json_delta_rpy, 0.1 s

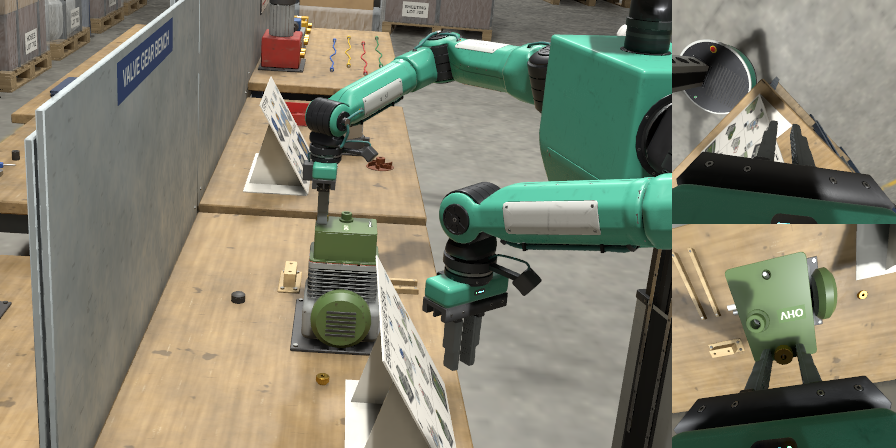R 472 -440 256, 0 0 -100, 26 97 0, 34. L 452 323 320, -1 0 -100, 92 39 -1, 19. Base. Camera 924 1455 933, -23 -91 -34, -97 23 6

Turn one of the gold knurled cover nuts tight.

{"right": {"rotation": {"roll": 0.0, "pitch": 0.0, "yaw": 10.3}}}
